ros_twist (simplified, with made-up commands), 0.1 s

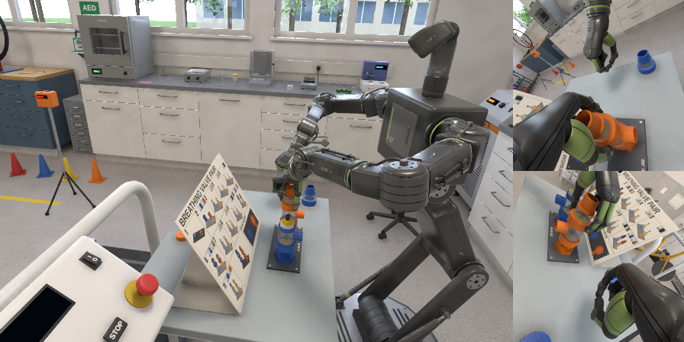R 424 -139 109, 1 0 -100, 77 64 0, 0, tips 18 40 104, 20 54 107, 7 45 60, -11 44 54, -23 43 49. L 453 52 141, -1 1 -100, -35 94 1, 54, tips 15 -11 124, 24 -81 126, 6 -79 125, -10 -40 66, -21 -39 60. Base. Camera 648 983 692, -8 -90 -43, -100 8 3

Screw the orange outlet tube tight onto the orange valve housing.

right_twist: {linear: {x: 0.000, y: 0.000, z: 0.000}, angular: {x: 0.00, y: 0.00, z: 0.00}}
right_gripper: {position: 0.000}
right_thumb: {thumb_x: 0.010, thumb_y: 0.080, thumb_z: -0.044}
right_index: {index_x: 0.017, index_y: -0.077, index_z: -0.048}
right_middle: {middle_x: 0.000, middle_y: 0.000, middle_z: 0.021}
right_ring: {ring_x: -0.002, ring_y: -0.010, ring_z: 0.019}
right_little: {little_x: -0.001, little_y: -0.009, little_z: 0.009}
left_twist: {linear: {x: 0.000, y: 0.000, z: 0.000}, angular: {x: 0.00, y: 0.00, z: -0.09}}
left_gripper: {position: 0.039}
left_thumb: {thumb_x: 0.000, thumb_y: -0.090, thumb_z: -0.010}
left_index: {index_x: 0.001, index_y: 0.037, index_z: -0.010}
left_middle: {middle_x: 0.000, middle_y: -0.012, middle_z: -0.010}
left_ring: {ring_x: 0.000, ring_y: 0.000, ring_z: 0.000}
left_little: {little_x: 0.000, little_y: 0.000, little_z: 0.000}
cmd_vel: {linear: {x: 0.000, y: 0.000}, angular: {z: 0.00}}
